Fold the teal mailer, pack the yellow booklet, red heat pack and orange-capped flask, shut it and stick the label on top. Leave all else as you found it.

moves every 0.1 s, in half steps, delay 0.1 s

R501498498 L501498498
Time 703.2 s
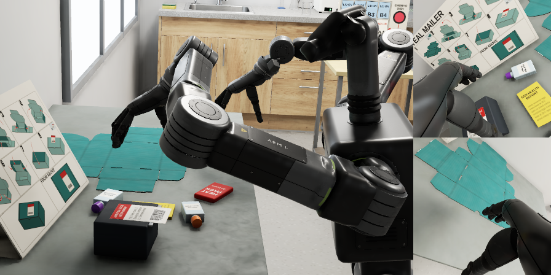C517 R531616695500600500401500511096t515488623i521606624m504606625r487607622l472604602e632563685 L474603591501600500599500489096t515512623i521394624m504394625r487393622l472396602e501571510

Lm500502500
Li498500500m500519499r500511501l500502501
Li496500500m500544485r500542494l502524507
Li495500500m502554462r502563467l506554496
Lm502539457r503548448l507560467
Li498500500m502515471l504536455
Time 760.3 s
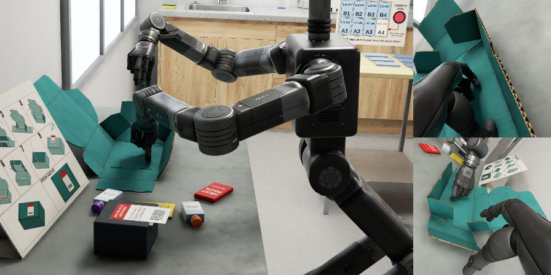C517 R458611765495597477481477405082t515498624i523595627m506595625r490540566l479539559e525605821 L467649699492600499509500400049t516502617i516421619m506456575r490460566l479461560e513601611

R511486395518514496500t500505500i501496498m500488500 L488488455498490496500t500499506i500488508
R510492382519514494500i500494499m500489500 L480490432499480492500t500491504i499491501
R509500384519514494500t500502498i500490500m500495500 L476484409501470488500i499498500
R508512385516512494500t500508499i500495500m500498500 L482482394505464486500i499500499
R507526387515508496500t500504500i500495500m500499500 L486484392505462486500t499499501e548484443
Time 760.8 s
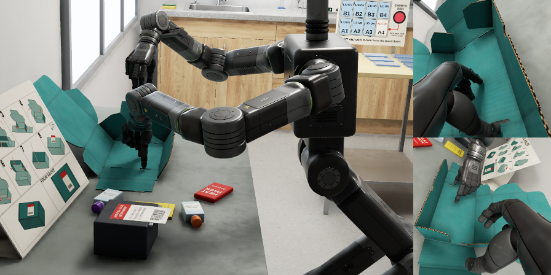C517 R460610739499600493469493405061t515507624i524583625m506582625r490540566l479539559e515602810 L463645681500600501527501404052t517499624i516408627m506456575r490460566l479461560e520599601

R502542394512506497500t500505500 L485486401506458487500i499500499e546482449
R497556404511504498500t500504500m500497500 L483490414505456489500
R496574430507504497500t500512499i500495500m500494499r500500498l500500498 L486494434503452492500t499499500
R499590457503502500500t500502500i500499500m500499500r500500501l500500501 L486496451501450496500
R503592482t500498500i500501500m500503500r500500501l500500501 L489496470500446497500
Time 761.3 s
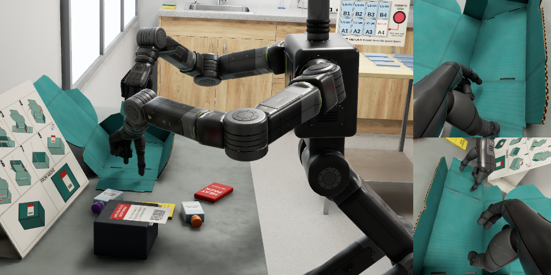C517 R460626718501600501465502406046t515517624i523578625m506577625r490540565l479539559e510607797 L460643662507600507561501421051t515498625i515408626m506456575r490460566l479461560e531595591

R503584495e515538503 L490498486497444500500
R502576501m500502500 L492500494496440502500
R500568503 L492502497496440502500
R502554501 L490500497497438500500
R502540501 L490500500497438500500
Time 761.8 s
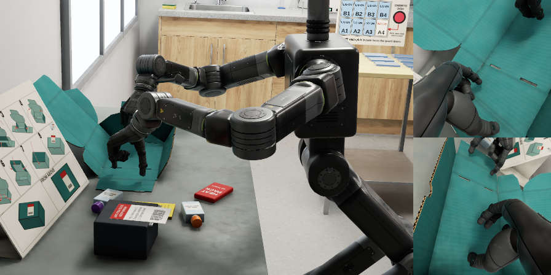C517 R460642717501600501465501406053t515513624i523580625m506581625r490540566l479539560e513614798 L457644659503600507589500454051t515498625i515408626m506456575r490460566l479461560e533594589

R503522502 L490500500496438502500e478502517
L490500500496438502500e476504520
L486500500496440502500e469506527
R502498501 L479500502496444502500e463510535
L459504503496458502500e458508541
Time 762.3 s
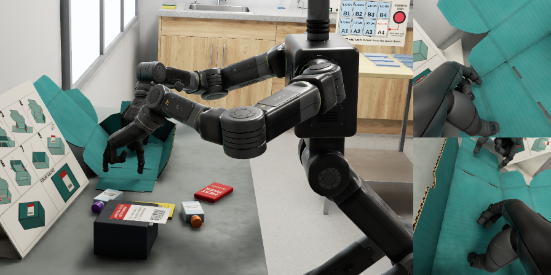C517 R460647717501600501465501406053t515513624i523580625m506581625r490540566l479539560e514617798 L453644658499600504600501509051t515498625i515408626m506456575r490460566l479461560e526596595

L436504504499472502500
L418508508499486502500
L416508514
L438506525
L468504531500500500500
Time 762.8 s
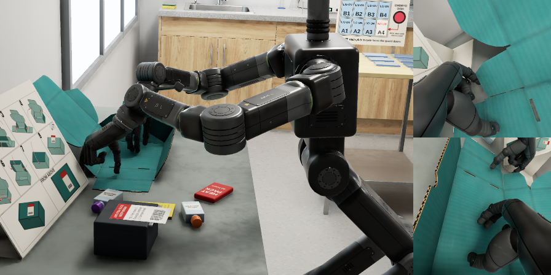C517 R460647717501600501465501406053t515513624i523580625m506581625r490540566l479539560e514617798 L436646661498600503598501522051t515498625i515408626m506456575r490460566l479461560e516598606

L491502526
Li500501499
hold
hold
Li500499500
hold
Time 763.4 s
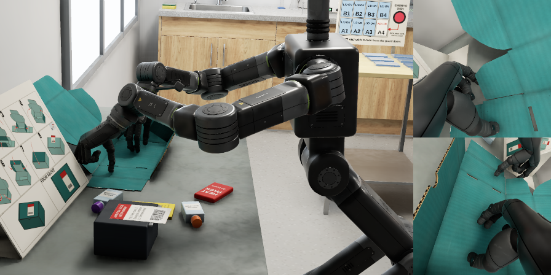C517 R460647718501600501465501406053t515513624i523580625m506581625r490540566l479539560e514617798 L434647664498600504598501522051t515498625i515408625m506456575r490460566l479461560e514598609

hold
R506496502
R508496503 L502498501
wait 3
R502500501
R502504501
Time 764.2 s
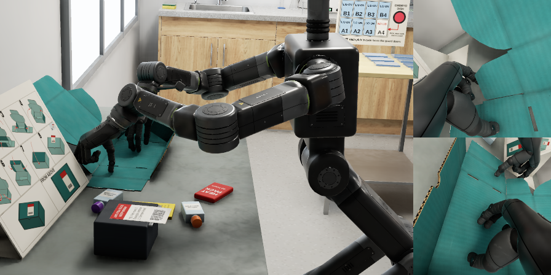C517 R461646718501600501465501406053t515513624i523580625m506581625r490540566l479539560e515617799 L434647664498600504598501522051t515498624i515408625m506456575r490460566l479461560e514598609

R502510501
R502514501
R502516501
R503520502 L502498501
R503522502i500502500
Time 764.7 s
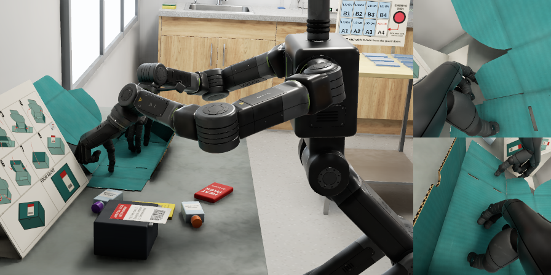C517 R461647718500600500465500406052t515513624i523580625m506580625r490540566l479539560e515617798 L435647664498600504598501522051t515498624i515408625m506456575r490460566l479461560e514598609

Rm500501501
Rt500500501
Rm500502501
Ri501503501
L499498502i500501501
R502524504m500503501 L496496512499504502500
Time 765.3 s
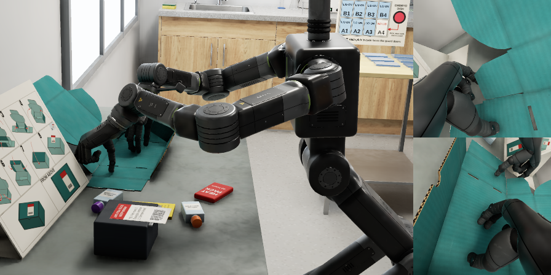C517 R461647717500600500465500406052t515513624i523579625m506580625r490540566l479539560e515617798 L435647664498600504598501522051t515498624i515408625m506456575r490460566l479461560e514598609

R503526502i501504500 L494496525499508502500
Rm500503501 L510494534499512502500
Rt499500500 L533492536500516500500e503492492
R505526503i500505501 L549488528503528500500i504505501
Rt498504500i500507501m501505502 L552486513507540497500i505508502
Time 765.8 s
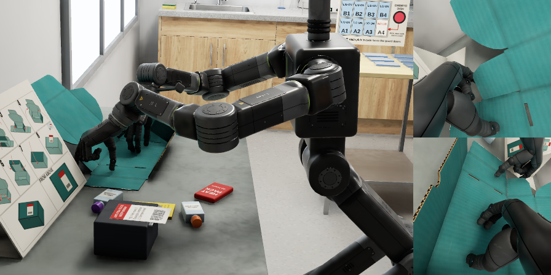C517 R460647717500600500465500406054t517509625i524578625m506578625r490540566l479539560e515617798 L437646667497600503599502516053t515498624i511403624m506456575r490460566l479461560e515597608

Rm501506502 L542482500510554497500i506509502
Rt497506500i501508501 L530480492511562498500i506508502
Ri501508501 L518480488512564497500
Rt496505499m501505501 L511480488511564495500i502502500
Rt496505499i501508500 L507480490512564494500i501500500
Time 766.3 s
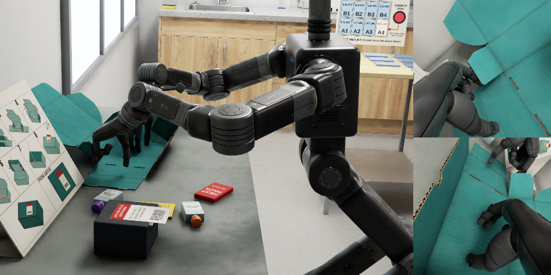C517 R461647718500600500465500406054t517511625i523579626m506581625r490540566l479539560e515618799 L445641667502599512596501471049t515498625i517412626m506456575r490460566l479461560e523595597

Rt496505499 L505482493512562494500i500498499
Rt497505500 L512482518511548495500
Ri501508500 L521482547507532497500i499497500
L520494576501516498500i499497500e478498524
L511510589i499498500e466500537
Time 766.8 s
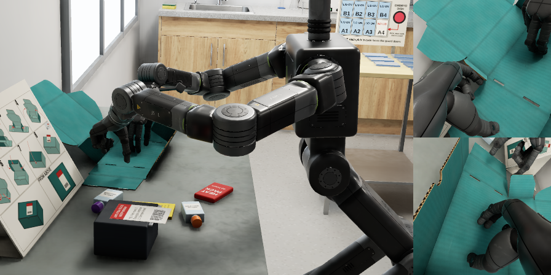C517 R461647718500600500465500406054t515512624i524582625m506581625r490540566l479539560e515618799 L449637671511598517577502437050t515498624i517410626m506456575r490460566l479461560e521596600

L497528584e463508545
Rt497505500 L484536567i499498500
L479530539
Ri500505500 L484520518i499498499
Rt496506500i500504500 L501498491502500501500
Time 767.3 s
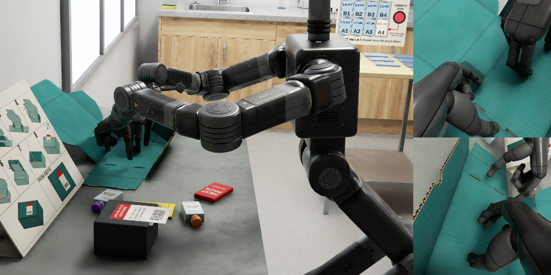C517 R461647718500600500465500406055t515512624i524583625m506581625r490540566l479539560e515618799 L447642687512598516576501436051t515498624i515408626m506456575r490460566l479461560e514598608

L518480471
Ri500503500m501504502 L525470444
Rt499505500i500501500m500501501 L525472424
Rt500508499i500497500m500497500r500500498l500500498 L521488405497512500500i500500501
Rt500512499i499494500m500495500r500500497 L522506397496526502500i500501501
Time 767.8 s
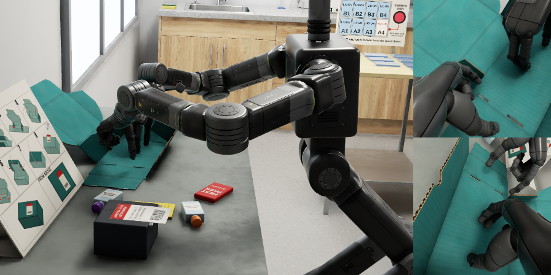C517 R461647718500600500465500406056t515512625i524583625m506580625r490540566l479539560e515618798 L451638676511598517576502435051t515498624i515407625m506456575r490460566l479461560e522596598

Rr500500497l501500497 L529516398490538500500
Rr500500497 L539514407483546500500e532488469
Rt501510499m500499500r500500497l501501497 L550506416476552500500
Rt501507500i500497500m500501500r500500497 L557500423471554499500
Rt501505500i500498500l500500498 L569500434473548496500
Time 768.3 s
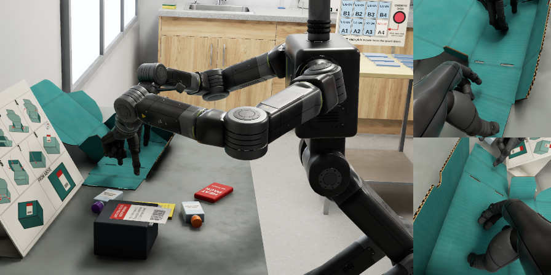C517 R460647717500600500465500406052t515513624i523582625m506577625r490540562l479540556e515618798 L459641654513599502553495415051t515498624i515408626m506456575r490460566l479461560e529595591

Rt500504500m500502500r499501499l500500499 L577500444476544495500
Rt500503500r499501500 L591502462485534494500
Rt500502500i500499500r500501502l500500501 L602504482492524494500
Rm500502500l500500502 L587508520497512493500
Rr500500502l500500502 L557510555499506494500
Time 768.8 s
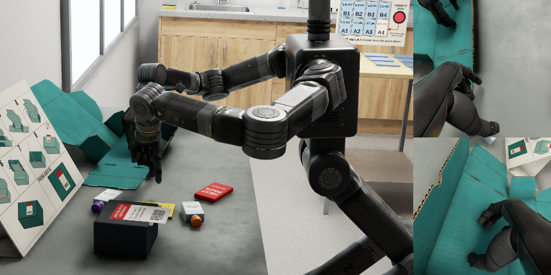C517 R460647717500600500465500406053t515513624i523581625m506578625r490541561l479540555e515618798 L482641641513598482522480404051t515498624i515408626m506456575r490460566l479461560e541592583

Rt501502500r500500502l500499502 L504508570e465504522
Rm500501501 L457500560
Rr500500502l501500501 L423486546509500501500
R502528504l501500501 L412476541519498504500
L423478556530498506500
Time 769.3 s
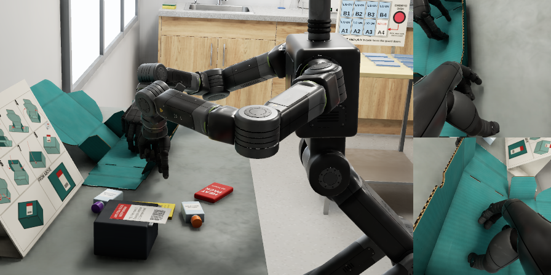C517 R461647717500600500465500406053t514512624i523582625m506579625r490541564l479539557e515617798 L479642653514598483520481404050t515498624i515408626m506457574r491460566l479461560e533593589

R504528505 L442486574536496508500
Rt500502501 L475502590529496508500i500499499
L502514597518498506500e481518523
L527522586
L538526564i501497500
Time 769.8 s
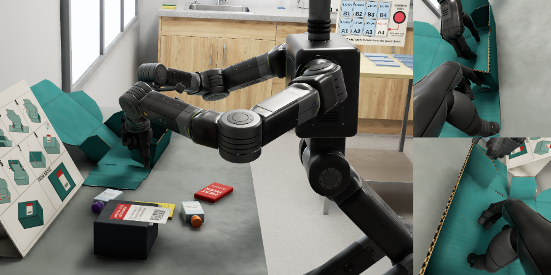C517 R460647717500600500465500406053t514512624i523581625m506579625r490541564l479539558e515617798 L469641674509599507522505403050t515498624i515410625m506456575r491460566l479461560e524599597

R504528505l500500501 L535522537i501497500
L522514518
L498500496
L473488479
L456480454
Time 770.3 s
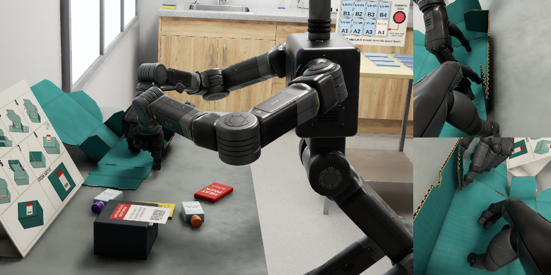C517 R461647717500600501465500406053t514512624i523581625m506579625r490541565l479539559e515617798 L474644680509599507522505403051t515498624i515407625m506456575r491460566l479461560e525600597

L453482435i500501500
L453490415498506503500
L452498405496512509500i500501500
L459504417495516514500i500501500
L469504436495514511500
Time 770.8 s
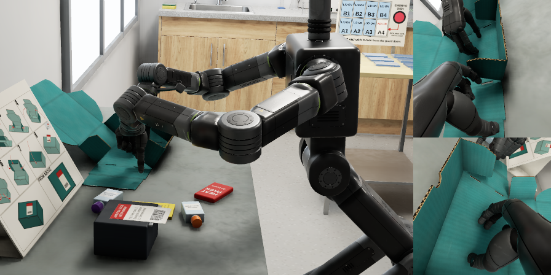C517 R460647717500600501465500406053t514512625i523581625m506579625r490541565l479539559e515617798 L462642661505600506517505402051t515498624i515407625m506456575r491460566l479461560e526599595

L481502464495508507500e500492497
L490500486
hold
hold
R504526505
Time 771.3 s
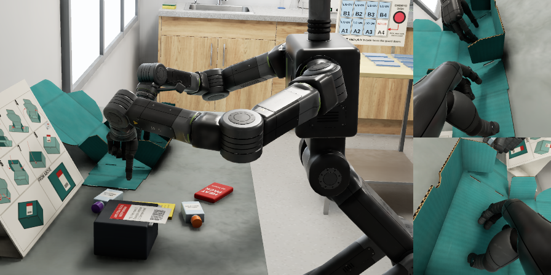C517 R460647717500600501465501406053t514512625i523581625m506579625r490541565l479539559e515617798 L459642654501600503512503401051t515498624i515408625m506456575r491460566l479461560e526598595

hold
L498500503
L497500505
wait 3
L494502498500502500500t501498499i500506493
L489504492502504501500t501494494i500512485
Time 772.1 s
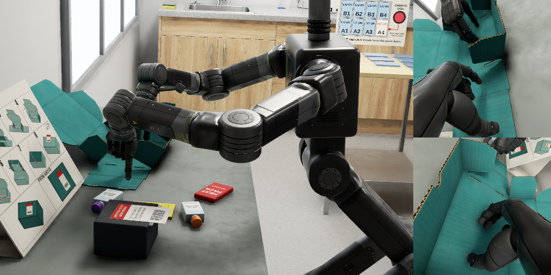C517 R460647717500600501465501406053t514512625i523581625m506579625r490541565l479539559e515617798 L458642654501600503512503401050t515498624i515409625m506456575r491460566l479461560e526598596

L480508486502506501500t501489486i501511484
L476512483502506501500t500490484i500503492
L471514482502506501500t500493494i500503498m500500499l500500499
L470514481502506501500t499492501i501509496m500500497r500499498l500500498
L471514479503508502500t500500499i500501500m500500499r499500500l501500500
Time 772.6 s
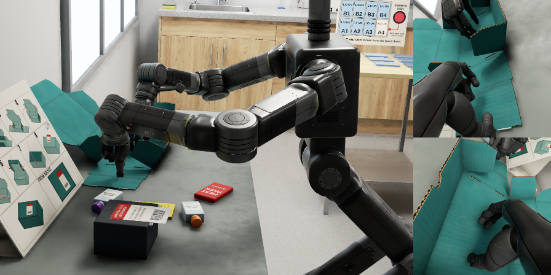C517 R460647717500600501465501406053t514512625i523581625m506579625r490541565l479539559e515617798 L453645650500600505507505400029t516484611i516422609m506456574r491460566l478461559e522600599

L472512480502508501500t500496495i500503498m500500499r500500499l501500499
L477510484502506501500t500503496i499495501m500500502r500500501l500500501
L483506490t500503498
L491504496m500500501
Li500499500
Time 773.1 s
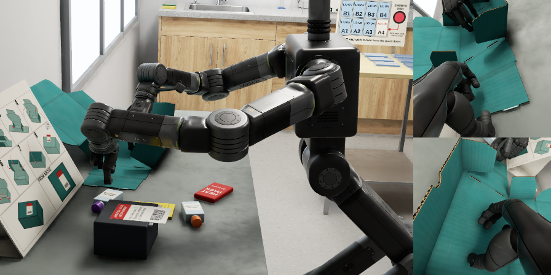C517 R460647717500600501465501406053t514512625i523581625m506579625r490541565l479539559e515617798 L448648646500600507503507400028t516483607i516423608m506456574r490460566l479461559e519600603

hold
hold
L500508503
L499516504
L502518511500502500500
L503512520
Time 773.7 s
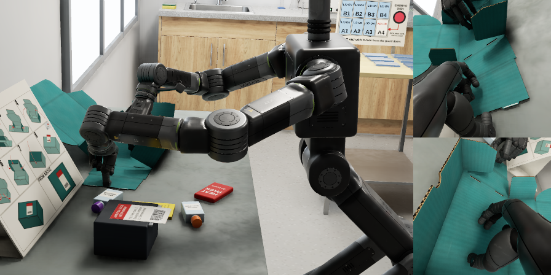C517 R460647717500600501465501406053t514512625i523581625m506579625r490541565l479539559e515617798 L447650646500600507503507400030t516484607i516422608m506456574r490460566l478461560e519601604

L504508522
L503504517
L500500510
hold
hold
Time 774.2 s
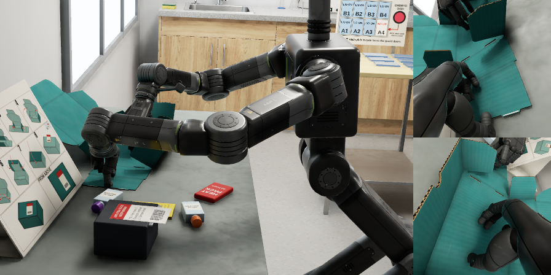C517 R460647717500600501465501406053t514512625i523581625m506579625r490541565l479539559e515617798 L448651650500600507502507400030t516484607i516422608m506456574r490460566l478461560e519602605

hold
L501500506500498500500
L501502508
hold
hold
hold
